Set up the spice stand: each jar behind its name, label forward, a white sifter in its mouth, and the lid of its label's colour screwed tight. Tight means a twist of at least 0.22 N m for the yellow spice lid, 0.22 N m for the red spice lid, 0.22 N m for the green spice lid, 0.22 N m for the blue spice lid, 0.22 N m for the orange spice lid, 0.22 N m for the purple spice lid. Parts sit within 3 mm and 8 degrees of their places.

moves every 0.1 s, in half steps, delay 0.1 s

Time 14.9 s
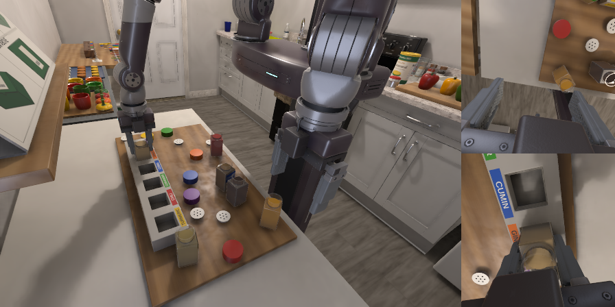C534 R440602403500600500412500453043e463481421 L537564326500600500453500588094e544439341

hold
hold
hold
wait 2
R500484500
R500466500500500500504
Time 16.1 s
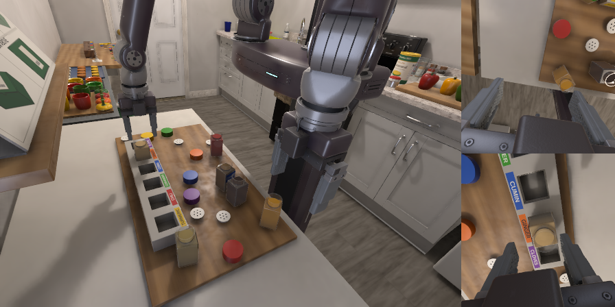C534 R446588405500600500408500460060e468467423 L537564326500600500453500588094e544439341

R605498545500538500500
R616500549500528500500
R620500549500514498500
R620500549
R618502549
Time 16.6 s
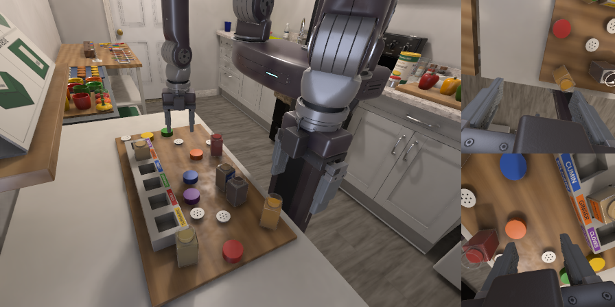C534 R476588418500600500402500480060e480461422 L537564326500600500453500588094e544439341

R615502547500504498500
R605502543500508498500
R574508531
R540514518498504498500
R517510508
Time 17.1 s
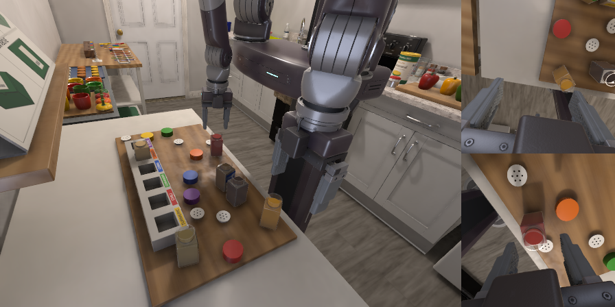C534 R499590427500600500401500485060e492464416 L537564325500600500453500588094e544439341

hold
hold
hold
R500516502
R500534502
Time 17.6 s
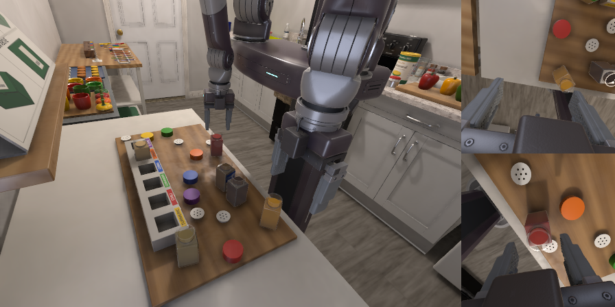C534 R499592427500600500401500485060e491466415 L537564326500600500453500588094e544439341

R499546504
R497550504
R498544502
R502532502
R502518502
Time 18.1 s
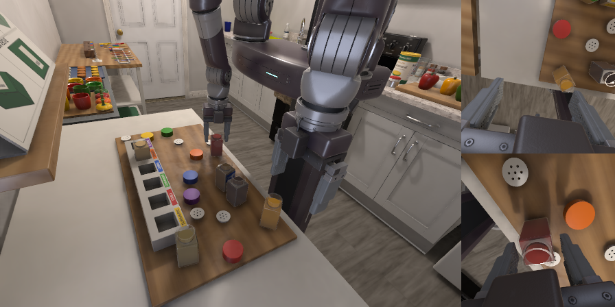C534 R499604427501600500401501485060e489479412 L537564325500600500453500588094e544439341

R500506500500500502500
R502502502
R502500502
hold
R500498502500500500477
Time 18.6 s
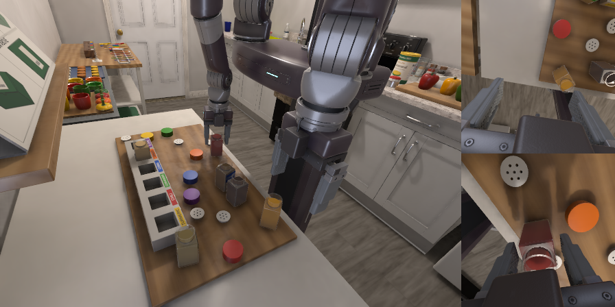C534 R499605427500600500401500485060e489480411 L537564325500600500453500588094e544439341

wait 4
R500498502500500500492
hold
hold
hold
R502486500
